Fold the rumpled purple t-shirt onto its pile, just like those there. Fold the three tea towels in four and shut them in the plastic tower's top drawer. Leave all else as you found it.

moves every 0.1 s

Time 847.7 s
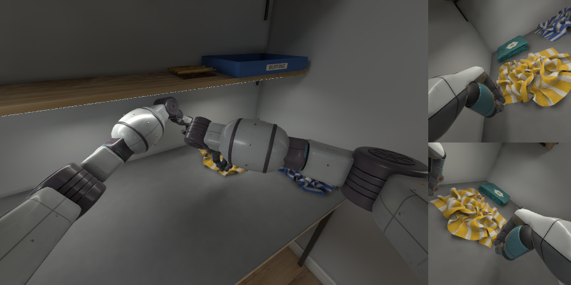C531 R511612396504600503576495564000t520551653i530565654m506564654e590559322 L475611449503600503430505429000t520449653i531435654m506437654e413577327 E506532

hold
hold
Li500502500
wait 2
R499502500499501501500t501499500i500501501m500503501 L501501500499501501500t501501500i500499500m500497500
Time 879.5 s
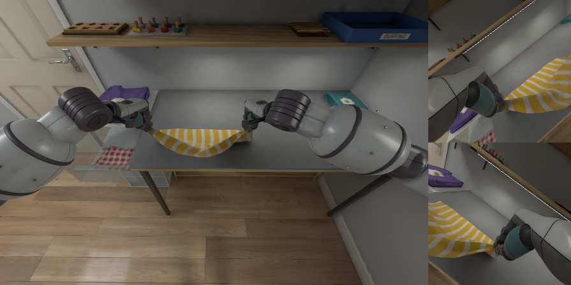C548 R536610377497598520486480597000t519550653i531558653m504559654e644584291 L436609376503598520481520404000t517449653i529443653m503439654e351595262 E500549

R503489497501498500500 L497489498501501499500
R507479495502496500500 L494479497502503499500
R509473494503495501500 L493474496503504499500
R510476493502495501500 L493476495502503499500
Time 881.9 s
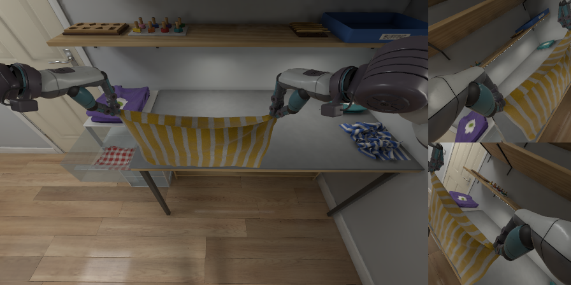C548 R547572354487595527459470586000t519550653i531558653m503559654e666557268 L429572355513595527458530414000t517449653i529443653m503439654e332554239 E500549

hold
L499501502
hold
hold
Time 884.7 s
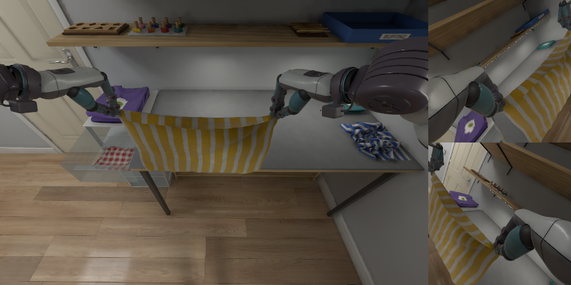C548 R547573353487595527459470586000t519550653i531558653m503560654e666557267 L429572354513595527458530414000t517449653i529443653m503439654e332553238 E500549

hold
hold
hold
hold
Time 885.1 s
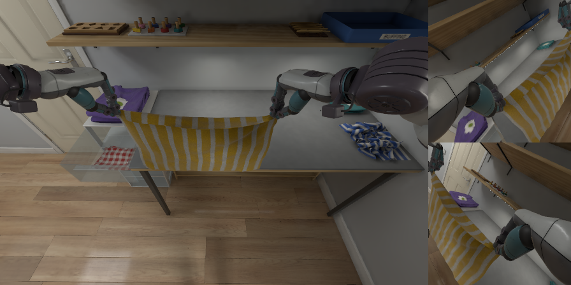C548 R547573353487595527459470586000t519550653i531558653m503560654e666557267 L429572354513595527458530414000t517449653i529443653m503439654e332553238 E500549

hold
hold
hold
hold
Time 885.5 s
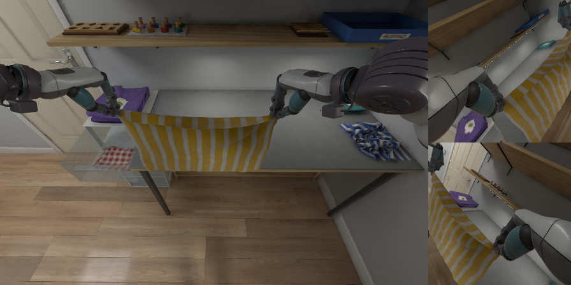C548 R547573353487595527459470586000t519550653i531558653m503560654e666557267 L429572354513595527458530414000t517449653i529443653m503439654e332553238 E500549

hold
hold
hold
hold
R500511500e502499496 L500511500
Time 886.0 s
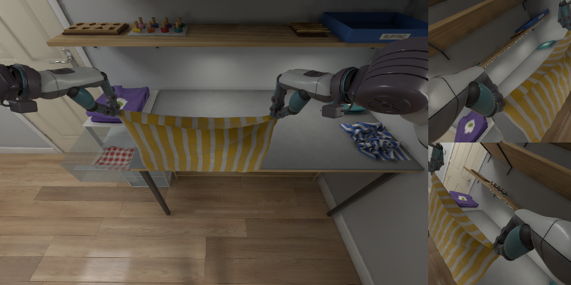C548 R547573354487595527459470586000t519550653i531558653m503560654e666557267 L429572354513595527459530414000t517449653i529443653m503439654e332553238 E500549

R500522499 L500522499
R500528499 L500528499
R500527499 L500526499
R500527499 L500527499
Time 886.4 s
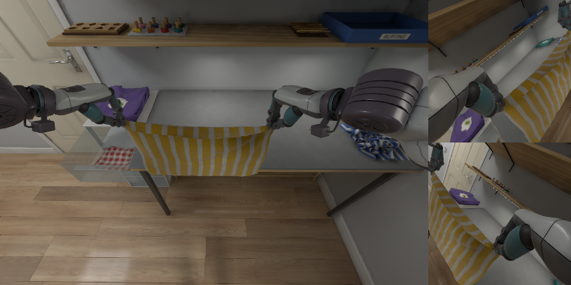C548 R547584353487595527459470586000t519550653i531558653m503560654e667559264 L429583354513595527458530414000t517449653i529443653m503439654e331553235 E500549

R500526499 L500527499
R500526500 L500527500
R500527500 L500526500
R500527499 L500527499
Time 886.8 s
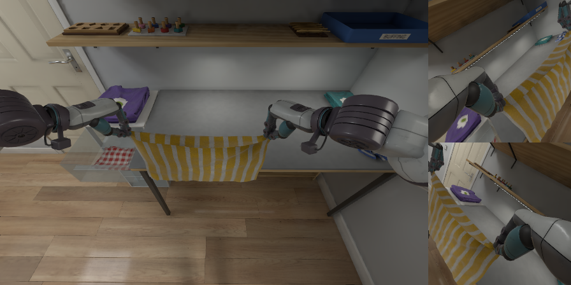C548 R547596353487595527459470586000t519550653i531558653m503560654e667563262 L429595354513595527458530414000t517449653i529443653m503439654e332557234 E500549

R500527499 L500527499
R500527501499502500500 L500527500499499500500
R500527502498503499500 L501527502498497501500
R500528503497504499500e495512505 L501528502497496501500
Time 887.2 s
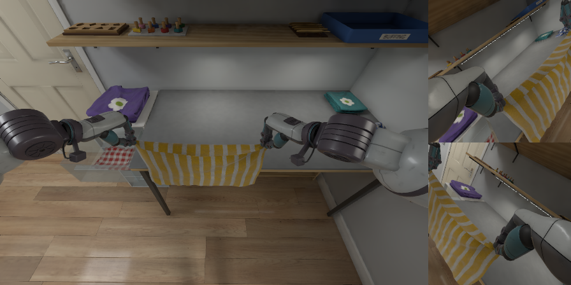C548 R547608353489596525461472588000t519550653i531558653m503560654e666568261 L429607354512596525461528412000t517449653i529443653m503439654e334566233 E500549

R499528503497504499500e495512506 L501528502497496501500
R499527502498504499500 L500527502498496501500
R500527501498504499500 L500527502498496502500
R500527502498504499500 L500527502498496502500
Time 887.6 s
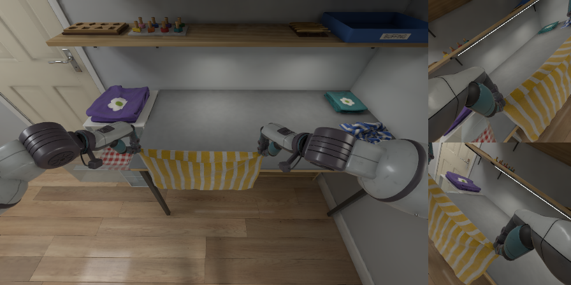C548 R547619354491597522466476591000t519550653i531558653m503560654e664573263 L429618355509597522465524409000t517449653i529443653m503439654e337577234 E500549

R499527502498504499500 L501528502498496501500
R500528502497504498500 L501528502497495501500
R500528503498504498500 L500528503497495501500
R499528505498504499500 L500527505498496501500
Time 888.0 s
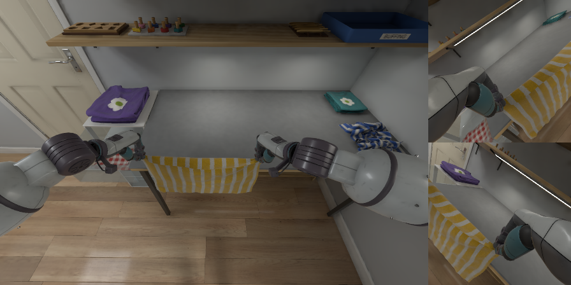C549 R547632355494598519471480594000t519550653i531558653m503559654e661581264 L429630356507598519471520406000t517449653i529443653m503439654e342588234 E500549

R500527508498504499500 L501528507498497501500
R500527510498504499500e492513507 L501527510498497501500
R500525510498503500500 L501525510498497501500
R500515507499502500500 L500515506499498501500
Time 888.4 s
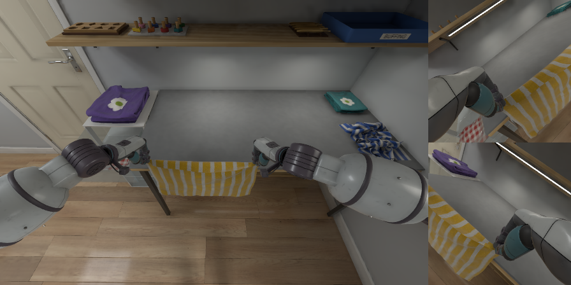C549 R547642359496599516476483596000t519550653i531558653m503559654e657586266 L429641360505599516475516405000t517449653i529443653m503439654e347598236 E500549

R500505502
L500499499
hold
hold
